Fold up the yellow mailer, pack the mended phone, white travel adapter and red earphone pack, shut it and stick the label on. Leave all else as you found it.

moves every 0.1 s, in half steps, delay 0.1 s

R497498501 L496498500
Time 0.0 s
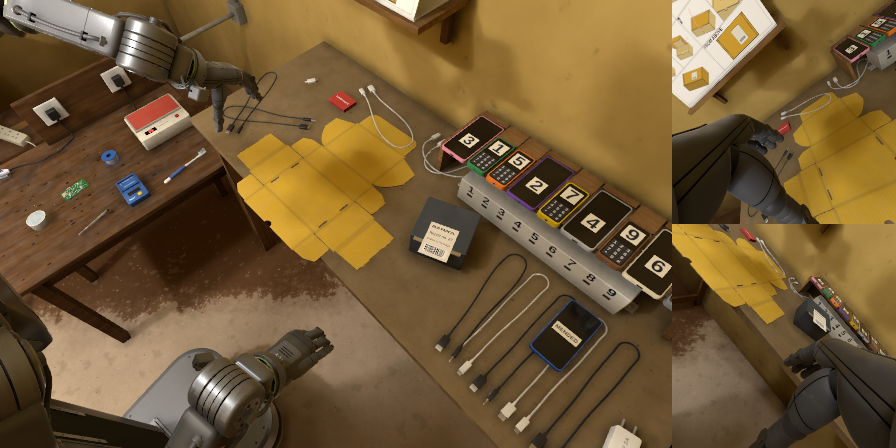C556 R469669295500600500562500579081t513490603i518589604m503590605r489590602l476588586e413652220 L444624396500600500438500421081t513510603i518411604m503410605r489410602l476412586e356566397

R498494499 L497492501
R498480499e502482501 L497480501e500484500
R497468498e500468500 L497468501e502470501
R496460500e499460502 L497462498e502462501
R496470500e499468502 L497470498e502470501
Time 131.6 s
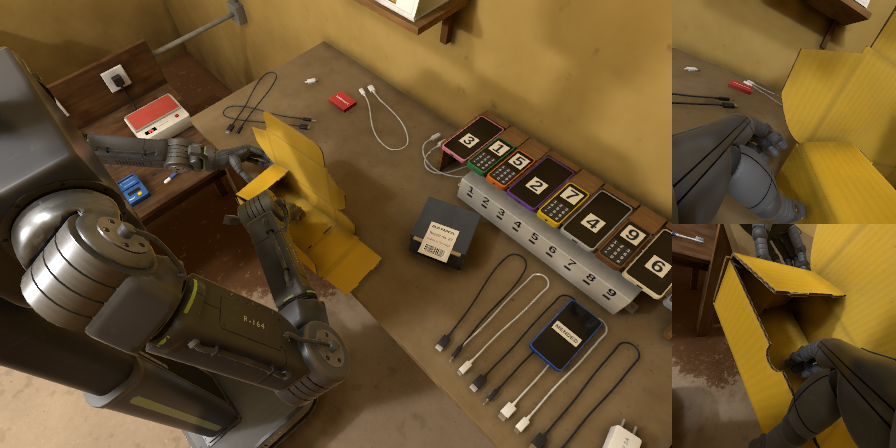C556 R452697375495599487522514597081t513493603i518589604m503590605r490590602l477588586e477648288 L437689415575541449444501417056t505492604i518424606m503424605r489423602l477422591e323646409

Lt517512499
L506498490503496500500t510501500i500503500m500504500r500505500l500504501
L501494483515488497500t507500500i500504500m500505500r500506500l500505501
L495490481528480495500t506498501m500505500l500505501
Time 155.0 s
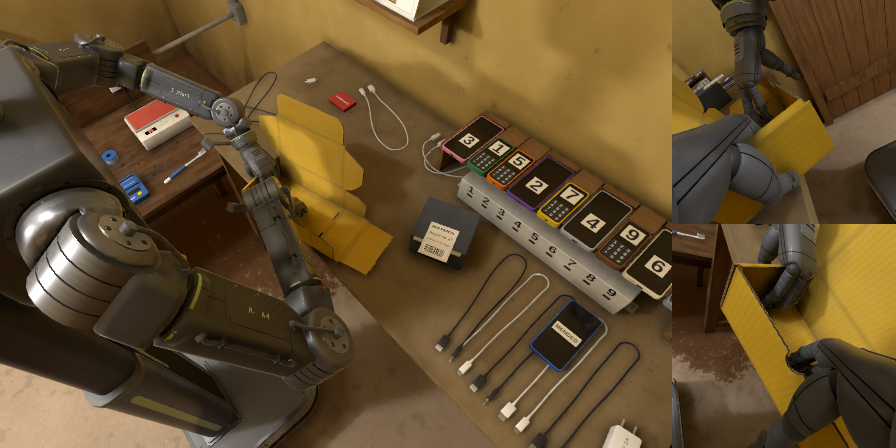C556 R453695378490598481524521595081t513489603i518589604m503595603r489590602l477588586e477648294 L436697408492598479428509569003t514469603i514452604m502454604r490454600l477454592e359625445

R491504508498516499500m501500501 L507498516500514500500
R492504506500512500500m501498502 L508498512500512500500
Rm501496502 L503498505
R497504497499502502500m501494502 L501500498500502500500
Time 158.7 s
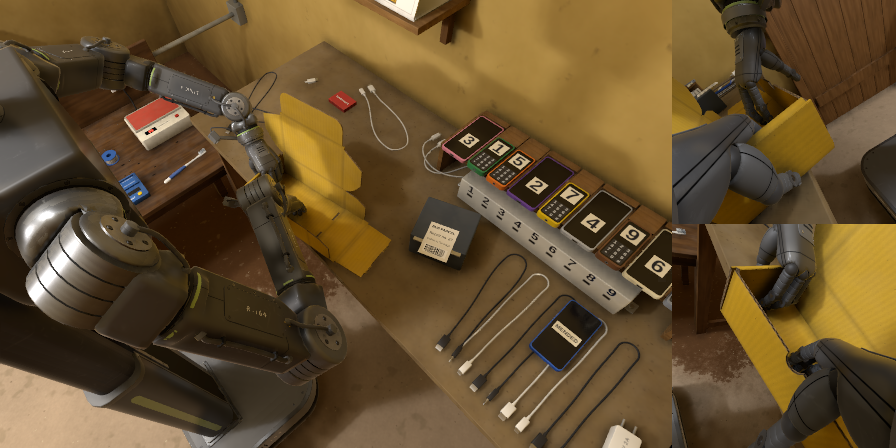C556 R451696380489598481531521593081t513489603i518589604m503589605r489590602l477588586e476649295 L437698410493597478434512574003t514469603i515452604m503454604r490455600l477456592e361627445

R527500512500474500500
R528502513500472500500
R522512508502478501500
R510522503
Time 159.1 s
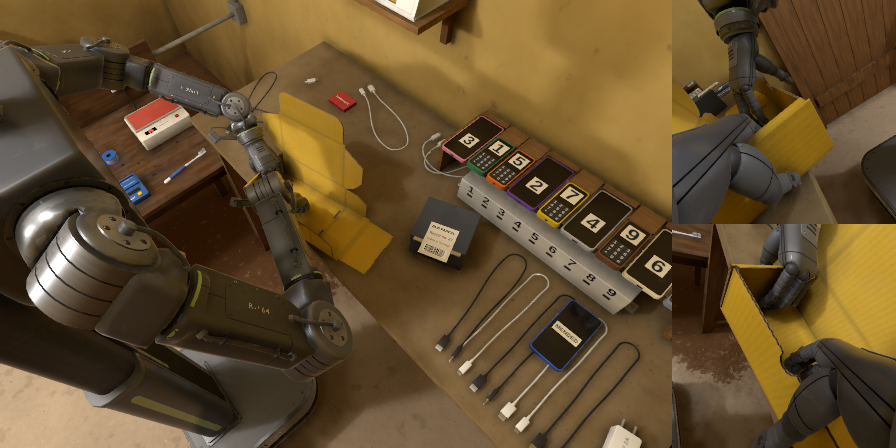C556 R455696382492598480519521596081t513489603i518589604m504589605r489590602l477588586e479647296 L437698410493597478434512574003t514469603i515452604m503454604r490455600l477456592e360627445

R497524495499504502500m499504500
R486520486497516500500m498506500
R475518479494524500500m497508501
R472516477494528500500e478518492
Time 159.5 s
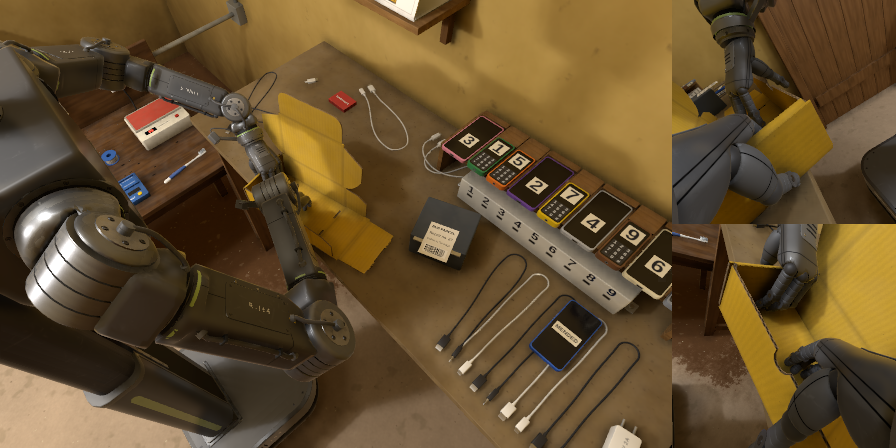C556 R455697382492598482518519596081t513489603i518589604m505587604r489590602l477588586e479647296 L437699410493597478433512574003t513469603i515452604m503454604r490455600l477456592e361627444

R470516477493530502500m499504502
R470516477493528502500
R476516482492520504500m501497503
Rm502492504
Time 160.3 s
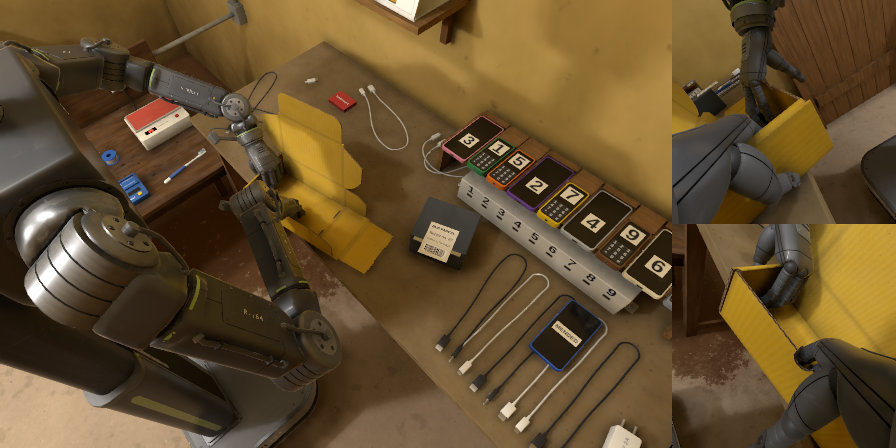C556 R450697379490598485538517591081t513489603i518589604m501603602r489590602l477588586e474651293 L437699410493597478433512574003t514469603i515452604m503454604r490455600l477456592e361627445

Rm504477505
Rm505474505
Rm504472505
Rm504472504
Rm503474504
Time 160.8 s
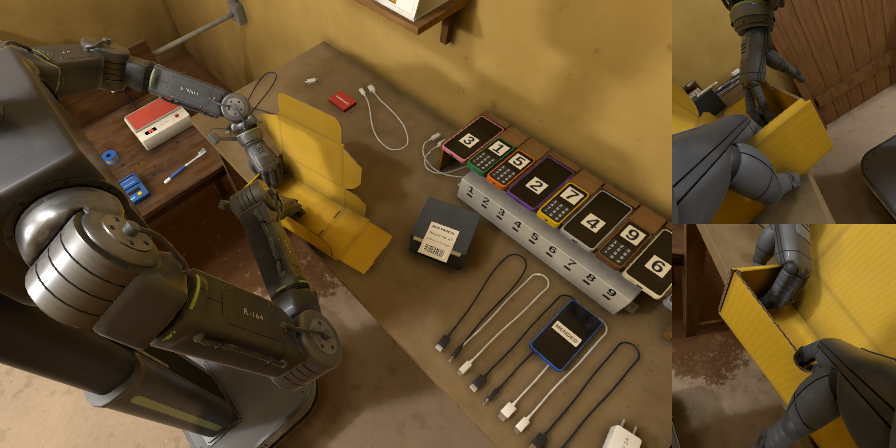C556 R450697379490598485537518591081t513489603i518589604m504593604r489590602l477588586e474651294 L437699410493597478434512574003t514469603i515452604m503454604r490455600l477456592e361627445

Rm502476503
hold
Rm500483502
Rm500487502
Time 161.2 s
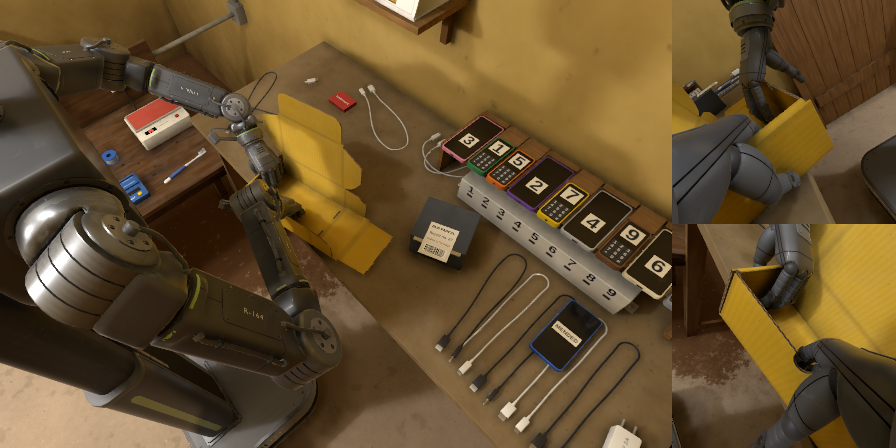C556 R450697379490598484537518591081t513490603i518589604m506581605r489590602l477588586e474651294 L437699410493597478434512574003t513469603i515452604m503454604r490455600l477456592e361627445

Rm499493502
Rm499497502
Rm499499502
R496514492495502503500m499502502
Rm498504502
Rm498507502
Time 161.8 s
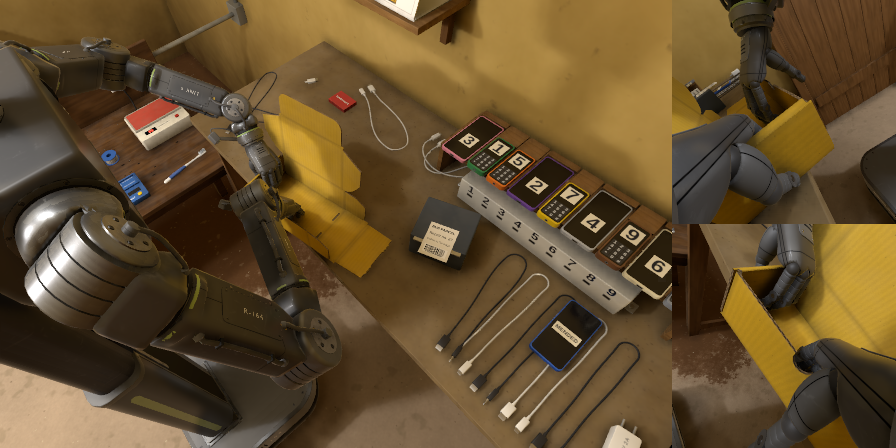C556 R450697379490598484537519591081t513489603i518589604m505577605r489590602l477588586e474651294 L437699410492597478434512574003t513469603i515452604m503454605r490454600l477456592e361627445

Rm498509502
Rm497511502 L500494500t501470484i502517492
Rm497514501
Rm497516501
Rm497518500
R501516493m497520499
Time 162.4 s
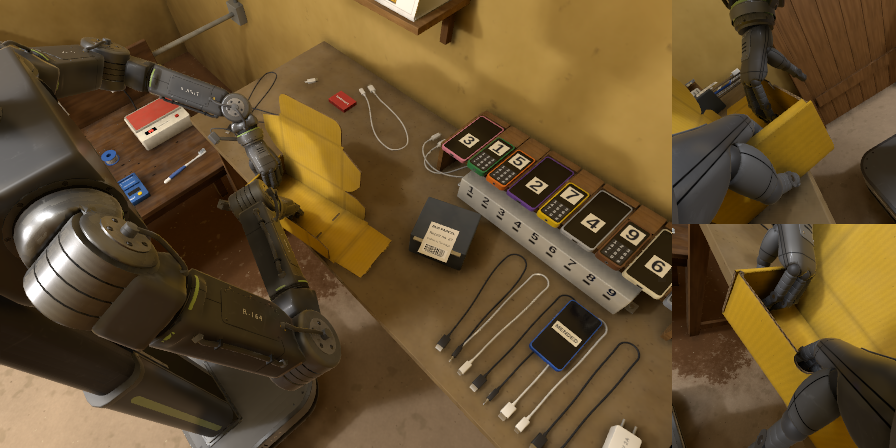C556 R449697379490598484537519591081t513489603i518589604m504579607r489590602l477588586e473651294 L437699410493597478434512574003t513469604i515452604m503454605r490454600l477456592e361627444

Rm496522498
Rm496524497
Rm496525496
R502510494m496526495
R504498495m496527494 L500496500
R510496501495494503500m497526493
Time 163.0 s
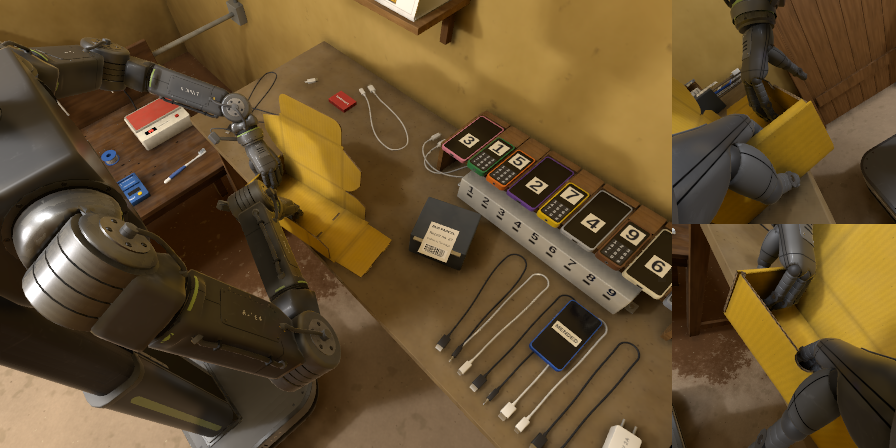C556 R449696378490598484537519591081t513489603i518589604m503584607r489590602l477588586e474651294 L437699410492597478434512574003t513469604i515452604m503454605r490454600l477456592e361627444

R518496507495486503500 L500498497
R524498512497478503500m500507497
R527498515499474502500m501497501
R530498514499472502500m503485504
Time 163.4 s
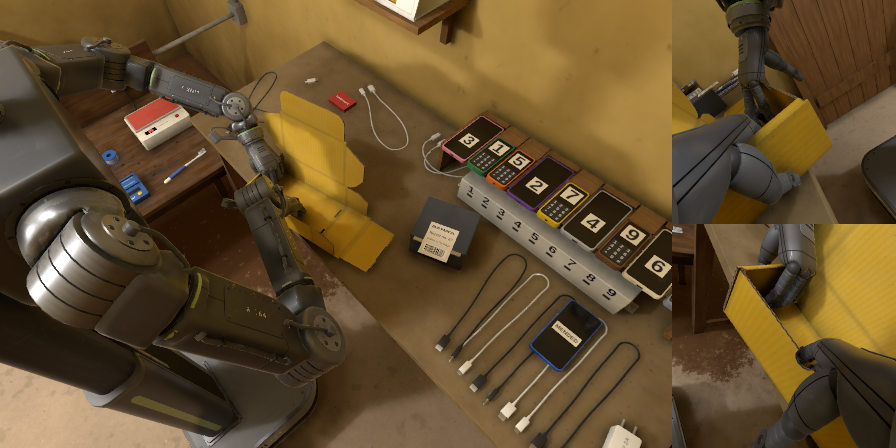C556 R451696379489598481532521593081t513489603i518589604m500609600r489590602l477588586e476650295 L437698410493597477433512574003t513468604i515452604m503454604r490455600l477456592e361627445

R530500514500470500500m503483505
R522508511502476501500m502485504
R512520505m501488502
R504528498m500490502 L498498499
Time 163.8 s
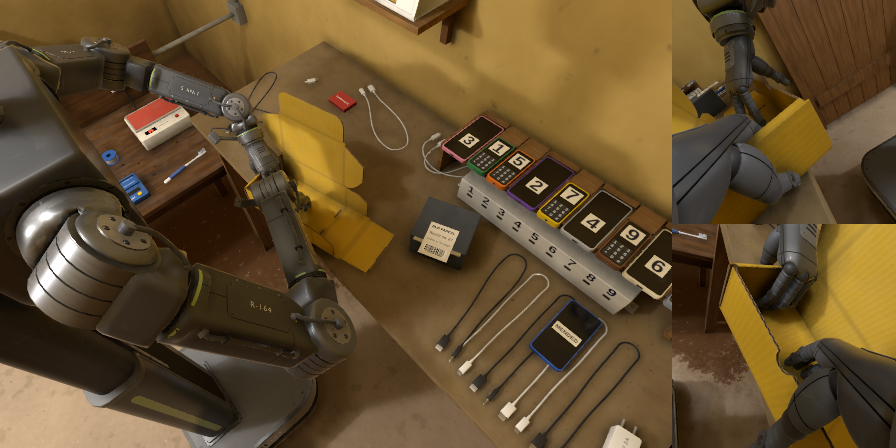C556 R456696382492598480517521596081t513489603i518589604m504594604r489590602l477588586e480646296 L437698410493597478433512574003t513468604i515452604m503454604r490455600l477456592e361627445

R499534492
R498536490
Rm499495503
hold
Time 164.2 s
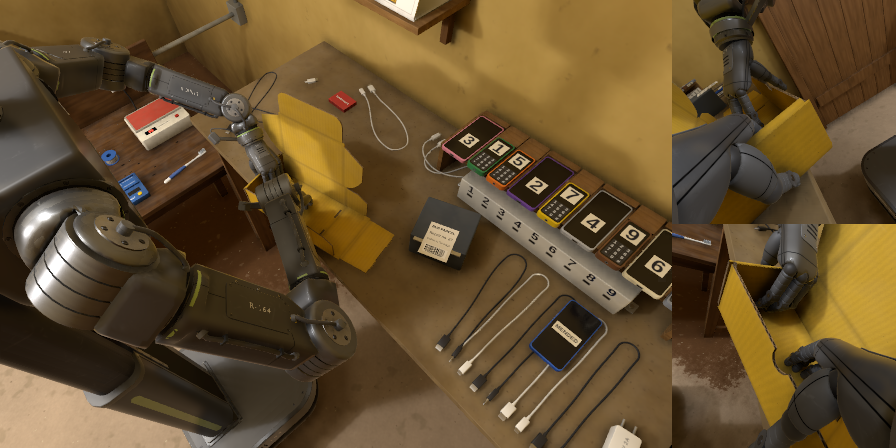C556 R457697383493598484514517598081t513490603i518589604m504589603r489590602l477588586e479646295 L437699410493597478433512574003t513468604i515452604m503454605r490455600l477456592e361627444

Rm499495505
Rm498495505
hold
Rm498496506
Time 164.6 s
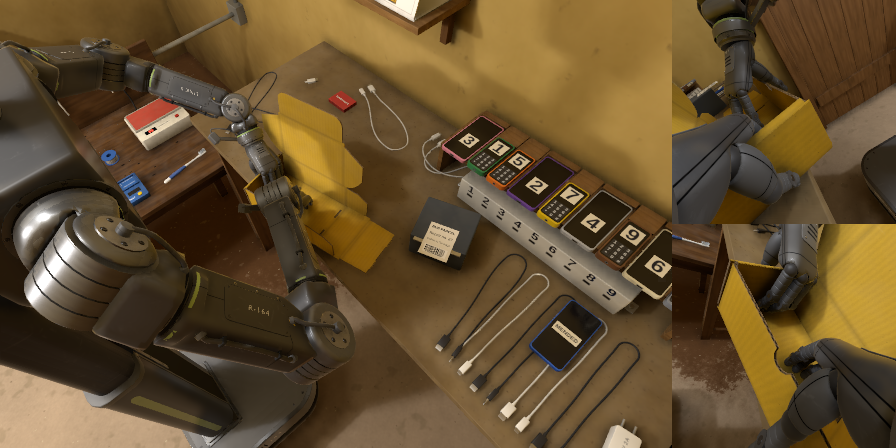C556 R457698383494599486514515598081t513489603i518589604m504588603r489590602l477588586e479647295 L437699410493597478433512574003t513468604i515452604m503454604r490455600l477456592e361627444

hold
Rm498497506
Rm498498505 L500496497498496499500t500480491i502513495m501507497
R499532486483502504500m498499505 L503490497497484495500t500495498i501503499m500502499
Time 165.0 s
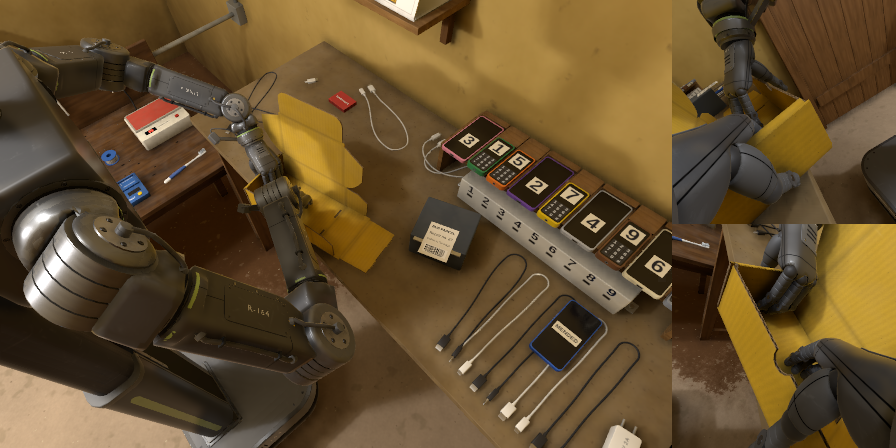C556 R456697383494599487514514598081t513489603i518589604m504587605r489590602l477588586e479647295 L437699410493597478433512573003t513469604i516452604m503454605r490455600l477456592e361627444

L504486495496474492500t500501500i499499500m500499500r500499500l500499500
Rm498500504 L504484495499472492500t500501500i499498500m500498500r500498500l500498500
L507484495502476494500i499498500m500498500r500497500l500497500
Rm499500502 L508488496505482497500t500500499i499497500m500498500r500497500l500498500
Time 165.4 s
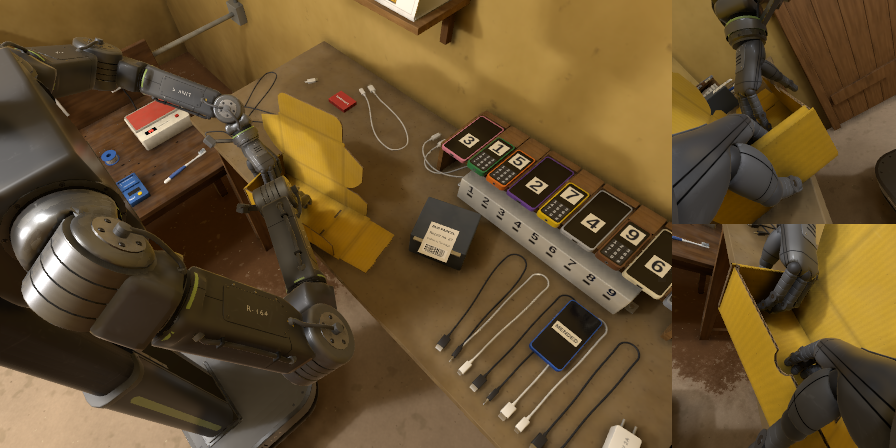C556 R456697383495599487514514598081t513489603i518589604m503589606r489590602l477588586e479647295 L437697409500597477425515564010t513473605i516450605m503451605r490452600l477453592e356626445

L511488496507484501500t500505499i499493500m500492499r500492501l500491500
Rt499500500m500500502 L511488496512486502500t500510499i501487500m500487499r500487501l500483499
L511486496514486502500t500516499i502483500m500484499r500483501l502475498
L511486496516490503500t500516499i502486500m500481499r500485501l501483499
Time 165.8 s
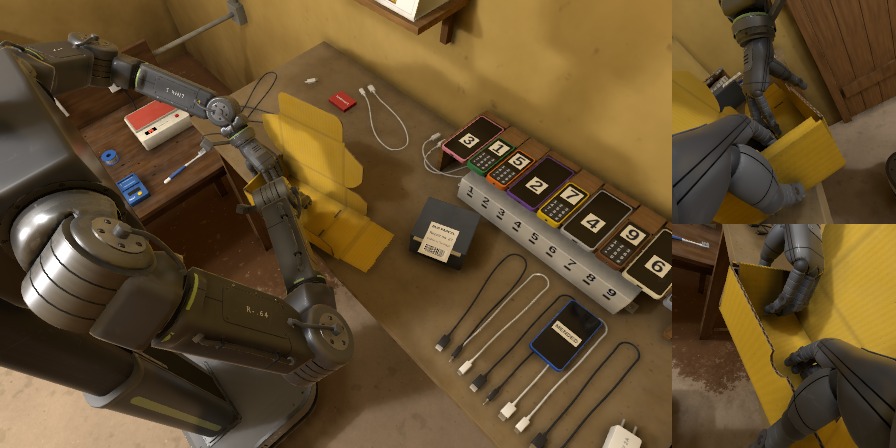C556 R456697383495599487514514598081t513489603i518589604m503589606r489590602l477588586e479647295 L439695409501598482420512558033t513484604i516437605m503438604r490439602l477436592e356624446

L511486493516494503500t500509500i502493500m501485499r500488500l501492500e511482512
Rm499500502 L512486495516498503500t500502501m500493501r500495500l499499501
L511484493516500503500m500502501r500498500
L511482493517500501500m500505501r500502500
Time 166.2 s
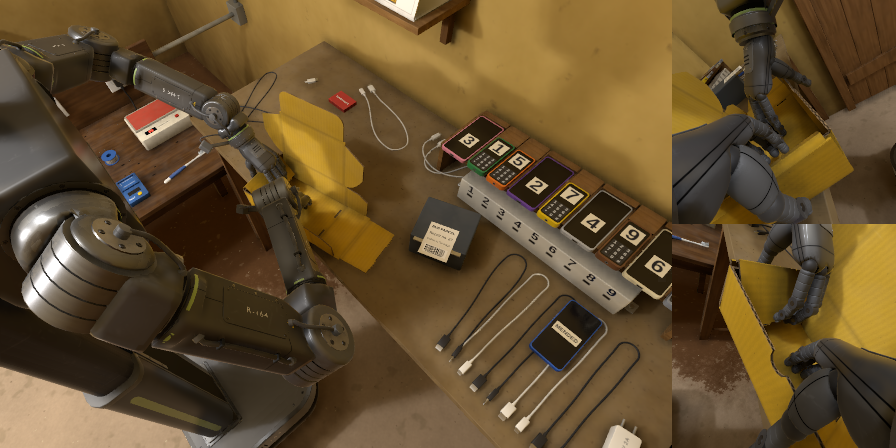C556 R456697383495599487514514598081t513489603i518589604m503590605r489590602l477588586e479647295 L440692408500600491418505557052t513492604i518430605m503426605r490428602l477428592e357621448

Rt500501500 L511480493516500500500t500499500i500501501
L509480495513500500500m500502500
Rm500500503 L510480498508498496500
L506482502496496486500
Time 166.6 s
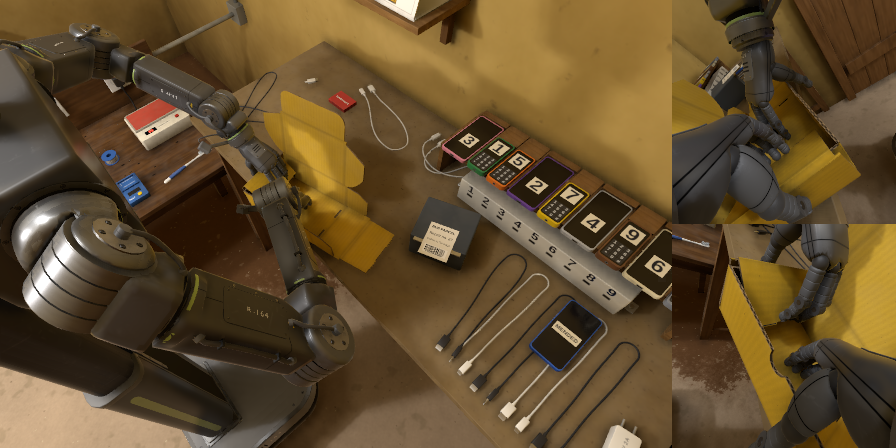C556 R456697383495599486514514598081t513490603i518589604m503590605r489590602l477588586e479647295 L441690407500600498418501557050t513493604i518430606m504429605r490430602l477428592e358621448

L502484504484492476500t500493500i500502500m500501500r500505500l500505500
L498486506476490467500t500487499i500506499m500503500
L496486507471490463500t501481498i500508499m500504500
L495488509471488460500t501486499i500505500
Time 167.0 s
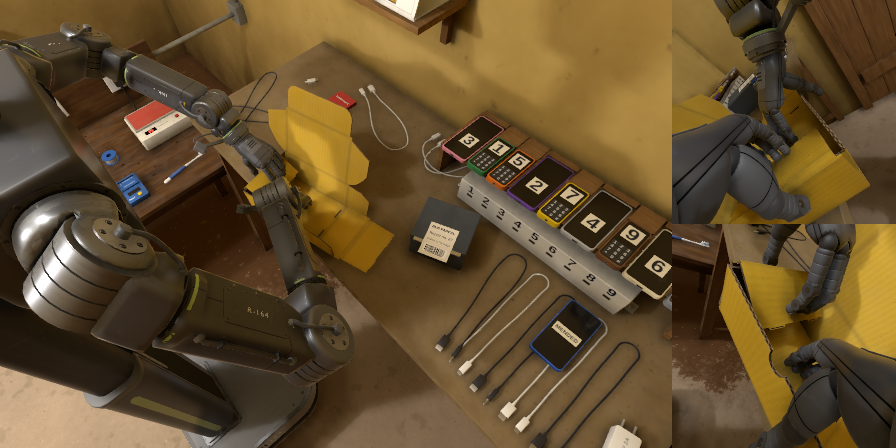C556 R456697383495599486514514598081t513490603i518589604m503590605r489590602l477588586e479647295 L441687407513599491417516554045t512490604i518434605m503431605r490434602l477433592e354620448

L499488510471486460500t501489499i500503500m500503500r500504500l500504500
L501490511471486460500t502493499i500499500m500501500
Rt500500499 L498492512471486460500t501502500i500493500m500497500r500495500l500495500
L497492513471486460500t501503500m500496500r500493500
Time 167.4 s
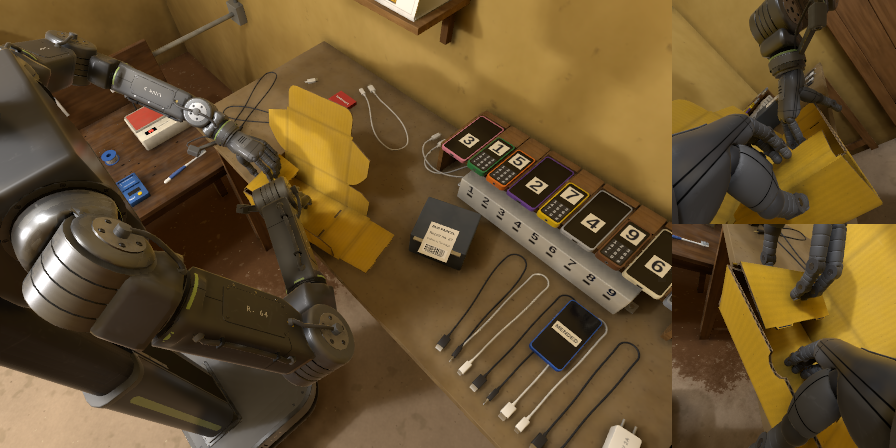C556 R456697383495599486514514598081t513490603i518589604m503589605r489590602l477588586e479647295 L440685408534591477420541544041t512489604i518437605m503434605r490437602l477436592e345622445

Rt499501500m500501503 L494492513472486458500t501502500
L493494515472486458500
Rt500503501 L491496514471486457500t501498500l500499500
Rt500504501 L491496514469486459500t501497500
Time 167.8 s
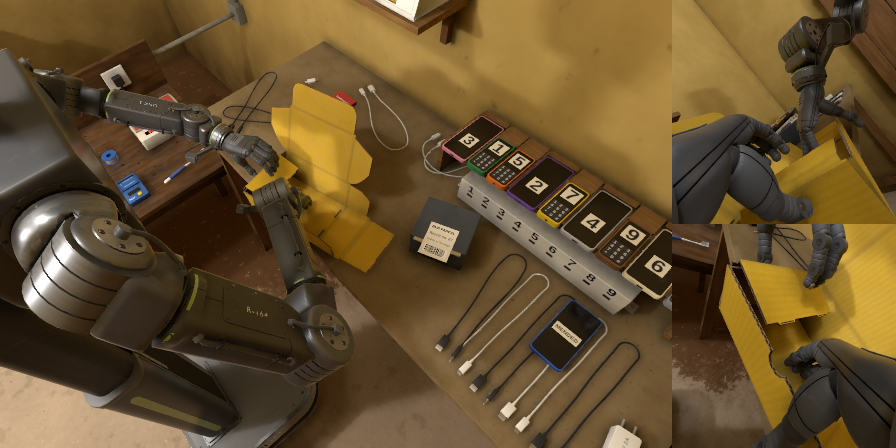C556 R456697383495599486514514598081t512491603i518589604m503590605r489590602l477588586e479647295 L440683409557575466431566529051t513494604i518431605m503431605r490430602l477429592e333638429

L491498514468482463500t501496500
Rt500502500 L496500515469474474500
Rt501500500 L498502514468468486500t500495500
L501504514467464496500t500495500
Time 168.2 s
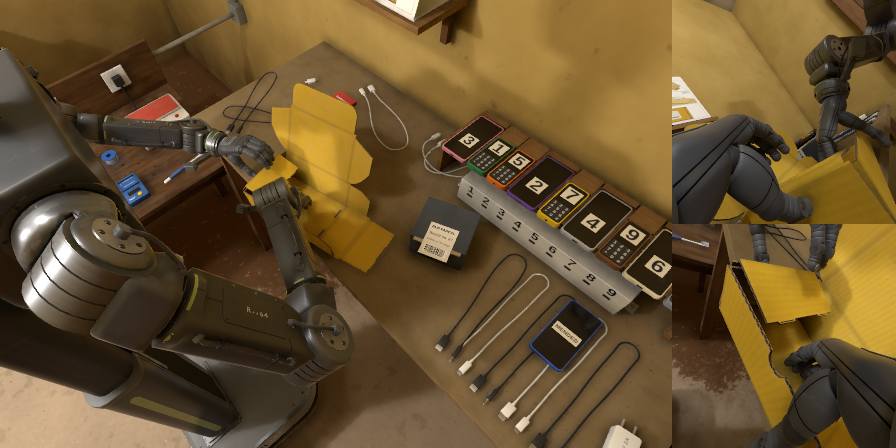C556 R456697383495599486514514598081t513494603i518589604m503590605r489590602l477588586e479647295 L439682411570560462440579513050t513493604i518431605m503431605r490430602l477428592e330644420

L503504513466462503500t500495500
L504506511465462505500
L504506511466462506500t500496500
Rt499500500 L503506513466462506500t500496500
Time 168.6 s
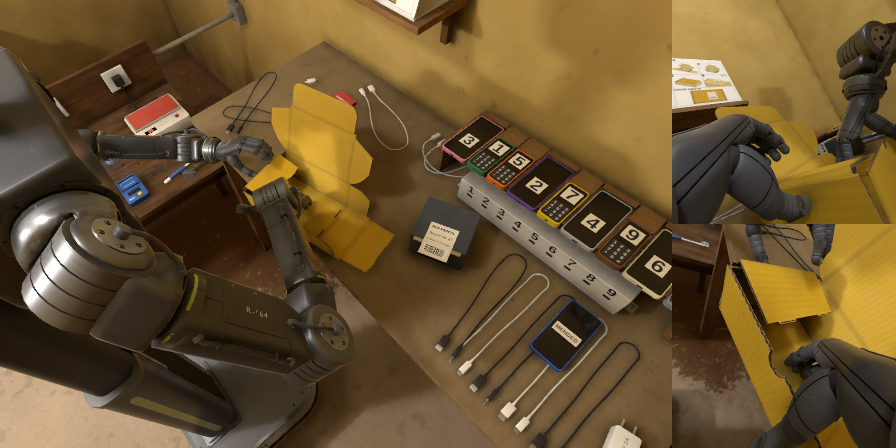C556 R456697383495599486514514598081t514493603i518589604m503590605r489590602l477588586e479647295 L439682413577554467439578487048t513491604i518431605m503431605r490430602l477428592e327648411

L503506513466460506500
L503508513465460505500
L503508513465460505500
L502508510466460506500
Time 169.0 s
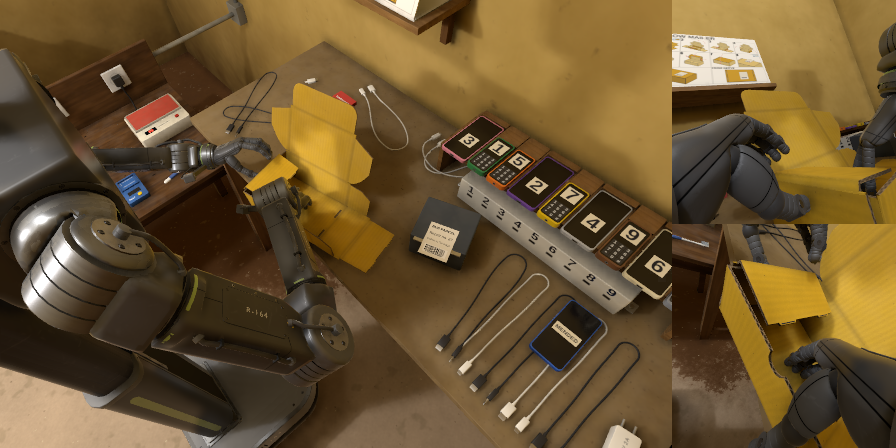C556 R456697383495599486514514598081t513493603i518589604m503590605r489590602l477588586e479647295 L438683415582551475443570458047t512490604i518431605m503431605r490430602l477428592e324652398

L502508510466462506500
L502510510464464506500
L501512511462466505500t502498500
L503512513459470505500
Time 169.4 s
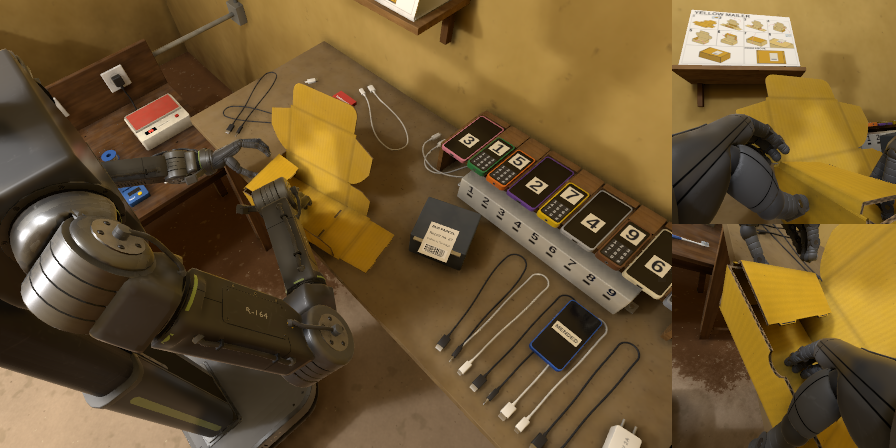C556 R456697383495599486514514598081t513493603i518589604m503590605r489590602l477588586e479647295 L438684417584550481450560438046t511490604i518431605m503431605r490430602l477428592e324654390

L505512512456474505500t503499500
L505512512454476506500t503500500
Rm501500502 L505514512454476506500
L507514511454478506500
